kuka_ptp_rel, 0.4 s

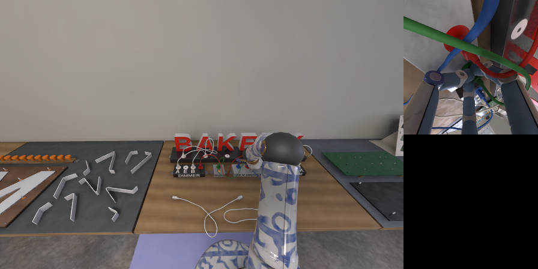R joints 16 37 4 104 -76 24 104, 612 -215 52, 41 -45 -79, 52 -60 61, 0, tips 0 -2 141, 11 2 145, -11 2 145. Torso joints 523. Base. Camera 27 150 716, 82 -2 -58, -2 -100 0

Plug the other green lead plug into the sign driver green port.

PTP_REL {A1 0.11, A2 -0.19, A3 0.09, A4 0.06, A5 0.18, A6 0.05, A7 -0.25}
GRIP(14.3)
SET_thumb({thumb_x 0.0, thumb_y -24.7, thumb_z 10.5})
SET_index({index_x 29.6, index_y 16.6, index_z 17.6})
SET_middle({middle_x -29.9, middle_y 16.6, middle_z 18.3})
